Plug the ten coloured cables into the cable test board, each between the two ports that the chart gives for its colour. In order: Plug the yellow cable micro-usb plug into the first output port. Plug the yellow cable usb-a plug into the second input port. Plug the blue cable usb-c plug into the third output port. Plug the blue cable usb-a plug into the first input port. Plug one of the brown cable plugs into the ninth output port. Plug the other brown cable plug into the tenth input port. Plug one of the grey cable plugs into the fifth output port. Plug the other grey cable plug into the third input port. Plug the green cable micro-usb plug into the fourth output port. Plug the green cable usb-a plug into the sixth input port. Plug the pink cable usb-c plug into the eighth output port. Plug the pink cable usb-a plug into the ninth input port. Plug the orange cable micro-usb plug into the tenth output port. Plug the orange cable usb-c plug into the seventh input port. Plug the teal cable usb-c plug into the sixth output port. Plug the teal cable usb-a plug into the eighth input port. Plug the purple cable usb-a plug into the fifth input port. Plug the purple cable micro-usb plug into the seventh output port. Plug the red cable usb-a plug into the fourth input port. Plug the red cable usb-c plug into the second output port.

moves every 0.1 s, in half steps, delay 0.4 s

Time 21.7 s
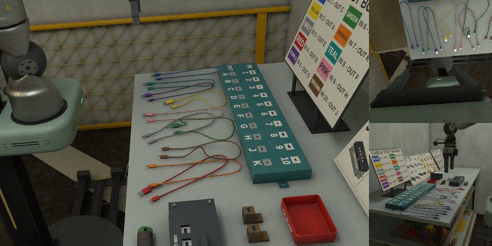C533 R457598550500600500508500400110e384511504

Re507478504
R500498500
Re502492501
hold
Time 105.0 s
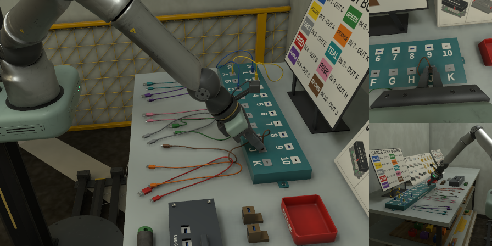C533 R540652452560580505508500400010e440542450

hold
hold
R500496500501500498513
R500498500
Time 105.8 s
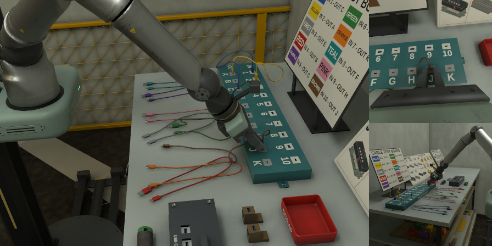C533 R540651452560580505508500400023e440541450

R487468498
R485452499499500502500
R478440500497500510500
R473436500498500521500
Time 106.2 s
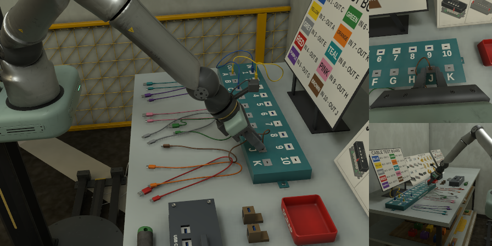C533 R539650452560580505508500400023e439540450

R470434501499500539500e484468528
R466438501495500555500e506482534
R462454506494500566500
R457472506495500573500
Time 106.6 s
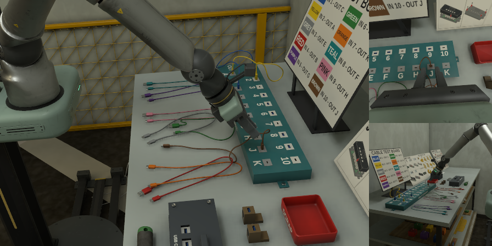C533 R534636451551586504508500400023e432532453

R458494504495500578500
R458508504493500577500
R462512506494500571500
R466510506494500562500
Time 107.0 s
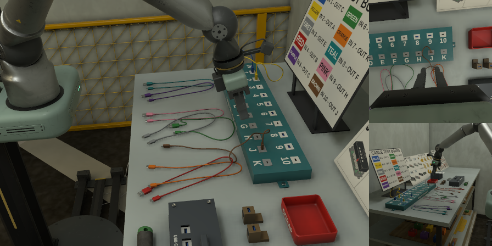C533 R526627452510599501508500400023e438532460

R474508503495500547500
R483506503497498530500
R491502500499500515500
R497502501499500506500
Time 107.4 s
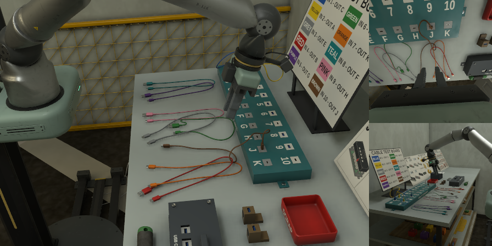C533 R517629453456590497508500400023e456548466

R500502500
hold
R500504500500500500503
R491510505501502503500
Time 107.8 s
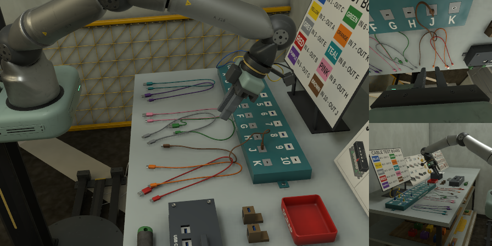C533 R515629453447585496508500400023e460554468

R477520511501504507500
R457536519500508513500
R442552527500512518500
R430564535500514522500e498510486
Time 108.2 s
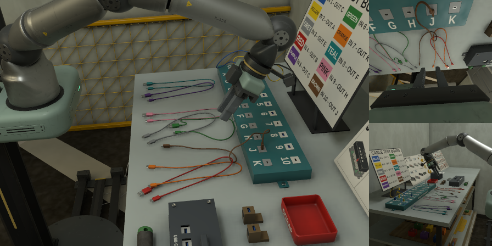C533 R514630454446584496507501400026e460554468

R422568535501514525500
R428564534502512523500
R439552530501510521500
R456536521499508515500
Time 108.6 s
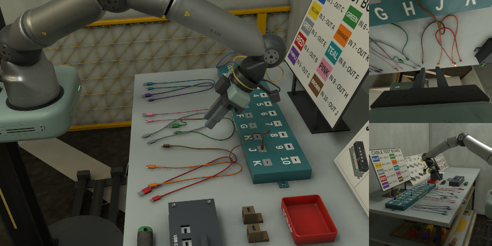C533 R500642461434575502498501400026e460555466

R473522514500506509500
R488510507500502504500
hold
hold
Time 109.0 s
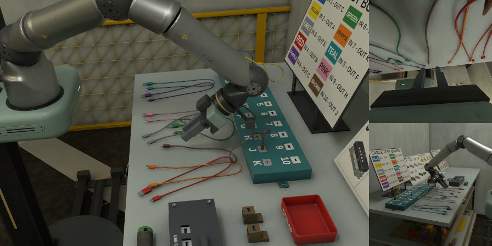C533 R488653466424565507491500400026e461559465

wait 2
R488504501501502503495
R477508502502504505500
R465514503500506509500
R462518504501506512500
